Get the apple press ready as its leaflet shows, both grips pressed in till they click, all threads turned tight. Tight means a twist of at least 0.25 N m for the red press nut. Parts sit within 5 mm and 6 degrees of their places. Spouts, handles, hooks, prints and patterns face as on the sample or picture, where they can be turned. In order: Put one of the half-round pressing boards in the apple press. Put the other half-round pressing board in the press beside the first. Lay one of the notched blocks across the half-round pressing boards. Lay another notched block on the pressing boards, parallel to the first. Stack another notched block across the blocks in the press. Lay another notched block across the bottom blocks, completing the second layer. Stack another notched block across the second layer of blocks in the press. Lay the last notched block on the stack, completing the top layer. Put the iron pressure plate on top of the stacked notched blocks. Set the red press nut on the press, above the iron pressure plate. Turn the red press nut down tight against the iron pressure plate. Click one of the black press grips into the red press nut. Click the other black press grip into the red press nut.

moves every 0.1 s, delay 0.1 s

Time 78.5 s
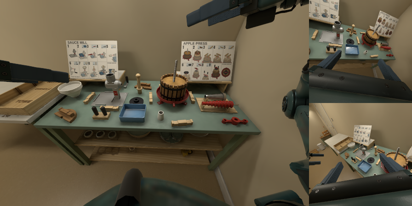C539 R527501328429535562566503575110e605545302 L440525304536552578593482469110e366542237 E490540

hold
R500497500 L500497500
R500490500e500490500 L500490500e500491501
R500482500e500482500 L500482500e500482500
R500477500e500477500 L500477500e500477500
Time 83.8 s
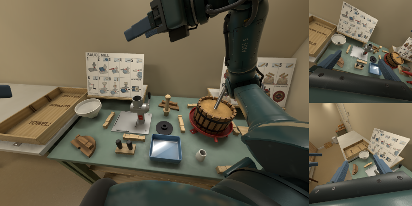C539 R486510329418538542547503588069e575545329 L424525287516552584598482493110e368542204 E476540

R457534492497500494500
R458535493497500494500
R459536494497501494500
R460538494497501493500
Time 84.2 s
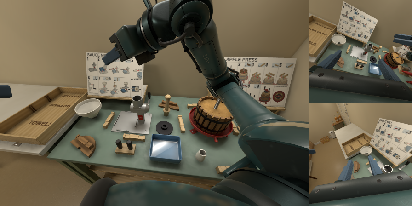C539 R468524325422547541547502588045e560547332 L424525287516552584598482493110e368542204 E476540

R461537494496500494500
R461539495496500494500
R462539496497500494500
R462541496497500493500
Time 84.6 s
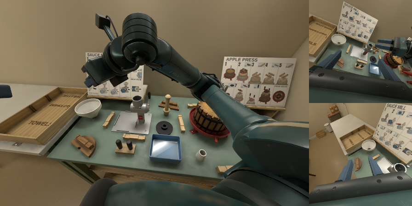C539 R453538323426555539548502588045e546551332 L424525287516552584598482493110e368542204 E476540

R463541496497500494500
R465542497497500494500
R466543498497500494500
R467543499497500494500
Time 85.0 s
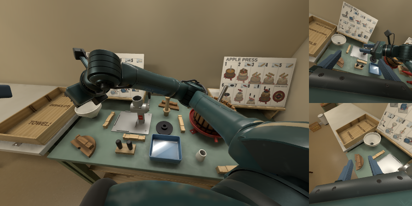C539 R435558321433565536548501588045e533556330 L424525287516552584598482493110e368542204 E476540

R467545500497501494500
R469546501497501494500
R471547501496500494500
R473548502496500494500
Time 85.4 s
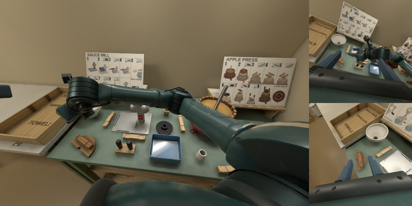C539 R421576321439572534549500587045e522562325 L424525287516552584598482493110e368542204 E476540

R475548504497500494500
R477549505497500494500
R480550506497500495500
R484548507498500496500
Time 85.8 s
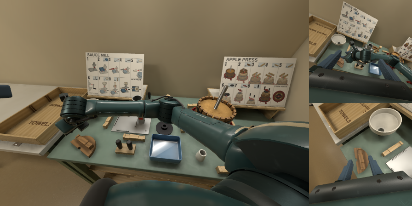C539 R410597322447579530549500587045e513567318 L424525287516552584598482493110e368542204 E476540

R488544508499500498500
R492534507499500499500
R496523505
R499511503
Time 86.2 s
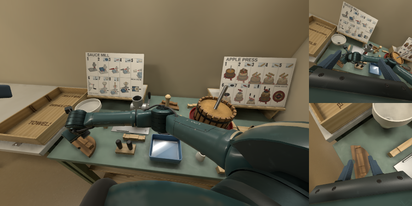C539 R404615325450582528549500587045e507572312 L424525287516552584598482493110e368542204 E476540

hold
R500500500
hold
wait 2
R499508498
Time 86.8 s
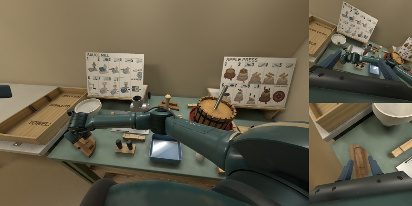C539 R404618325450582528549500587045e507573312 L424525287516552584598482493110e368542204 E476540

R498516496
R498522495500499500500
R498521496
R498520499
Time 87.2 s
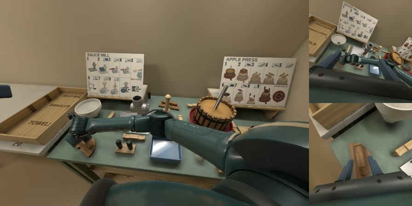C539 R403624324450582528548500587045e506575310 L424525287516552584598482493110e368542204 E476540

R497518500
R497515501
R498512501
R499507501
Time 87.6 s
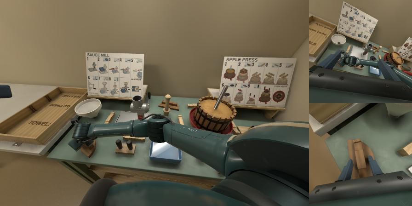C539 R402631324450582528548500588045e505577307 L424525287516552584598482493110e368542204 E476540

hold
hold
R500500500500500500460
R500500500500500500460
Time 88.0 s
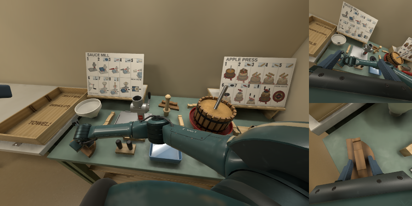C539 R402633324450582528548500588045e504578306 L424525287516552584598482493110e368542204 E476540

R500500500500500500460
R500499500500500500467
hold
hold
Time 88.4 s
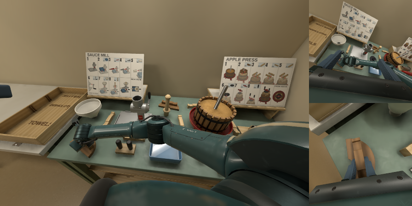C539 R402633324450582528548500588024e504578306 L424525287516552584598482493110e368542204 E476540

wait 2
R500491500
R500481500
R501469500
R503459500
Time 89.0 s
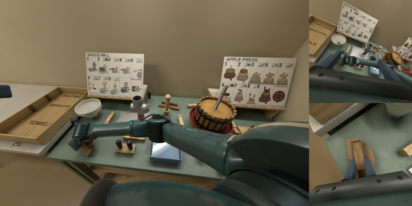C539 R402630324450582528548500588023e505576307 L424525287516552584598482493110e368542204 E476540

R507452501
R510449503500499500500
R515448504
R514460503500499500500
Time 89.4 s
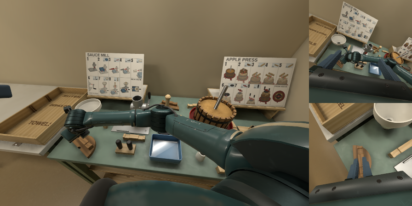C539 R404611324449582528548500588008e508570314 L424525287516552584598482493110e368542204 E476540

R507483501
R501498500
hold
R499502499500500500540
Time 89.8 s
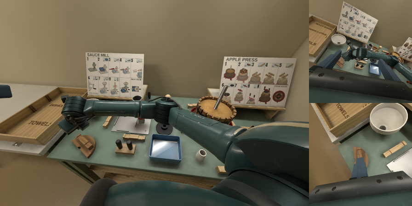C539 R408600325449582527547500588000e511566318 L424525287516552584598482493110e368542204 E476540

R497507498500501500540
R495516497500502500540
R494526496500503500537
R494534496500504500500
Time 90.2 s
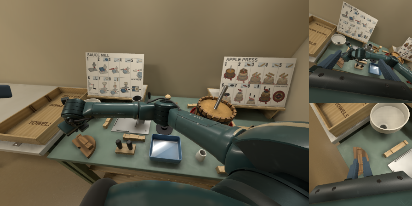C539 R407603325449582528548500588018e510567316 L424525287516552584598482493110e368542204 E476540

R494537497500505500500
R495535497500505500500
R496526498500503500500
R498516499
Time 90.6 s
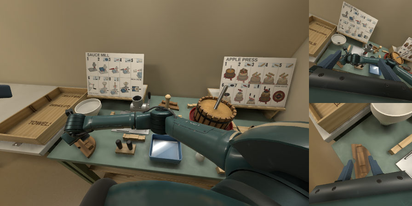C539 R405618323452582531554500584046e507573311 L424525287516552584598482493110e368542204 E476540

hold
hold
hold
R500500500
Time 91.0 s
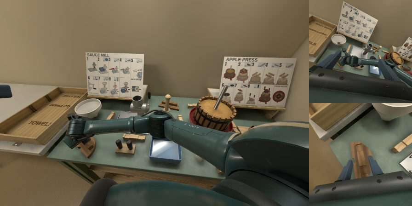C539 R404622323452582531555500584046e506574310 L424525287516552584598482493110e368542204 E476540

R500501500
R499508501
R497515502
R497519502
R497518502
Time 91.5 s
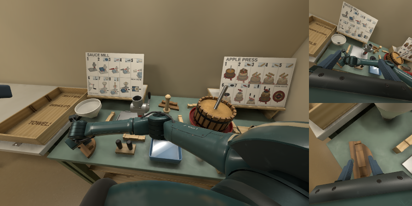C539 R403626323452582531555500584046e505575308 L424525287516552584598482493110e368542204 E476540

R498517502
R498513502
R498508501
R499503500
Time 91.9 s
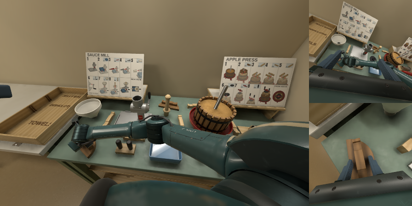C539 R402633324452582531555500584046e504577306 L424525287516552584598482493110e368542204 E476540

hold
R500500499500500500460
R500500500500500500460
R500500500500500500460
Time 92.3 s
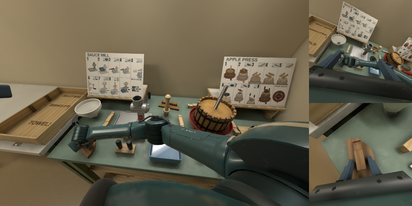C539 R402633324452582531555500584042e503577305 L424525287516552584598482493110e368542204 E476540

R500500500500500500467
hold
hold
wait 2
R500491500
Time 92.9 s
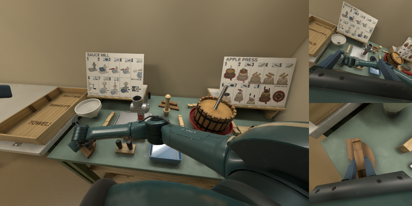C539 R402633324452582531555500584023e503577305 L424525287516552584598482493110e368542204 E476540

R500481500
R501468501
R503459501500499500500
R507451501
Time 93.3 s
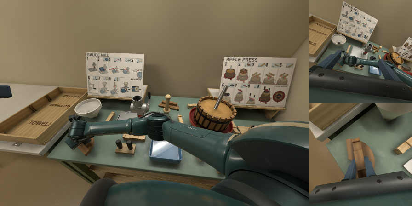C539 R402626324452582531555500584023e504575308 L424525287516552584598482493110e368542204 E476540

R510448502
R515446503500499500500
R519447504500498500500
R524448506500498500500
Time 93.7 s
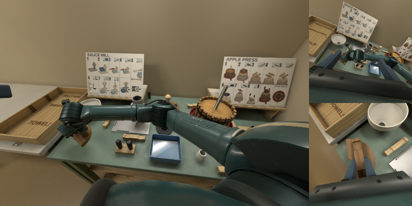C539 R408602325452582530553500585023e508567315 L424525287516552584598482493110e368542204 E476540

R528449506500498500500
R532452507500498500500
R535455507500497500500
R538457508500497500500
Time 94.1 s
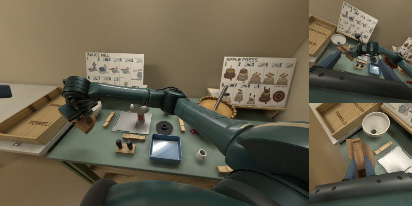C539 R418584327451582529551500586023e517559323 L424525287516552584598482492110e368542204 E476540

R541459509500497500500
R543463509500498500500
R545465510499497500500
R546468510499497500500e534493508
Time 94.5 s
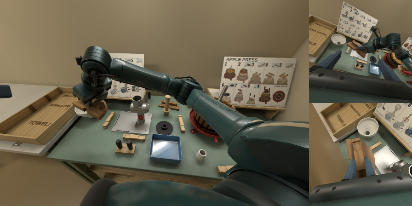C539 R437565331449582527547500589023e531553330 L424525287516552584598482492110e368542204 E476540

R548470511500497500500e535494506
R549473510500497499500e539492505
R550474511
R552475511500498500500
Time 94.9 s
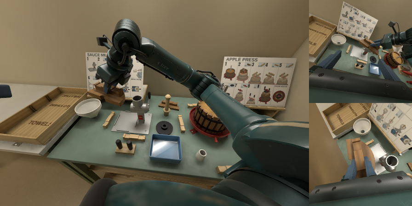C539 R458552335448582525542500591023e546549333 L424525287516552584598482492110e368542204 E476540

R552478511500497500500
R552481511499497500500
R554481512499497500500
R555483512500497500500
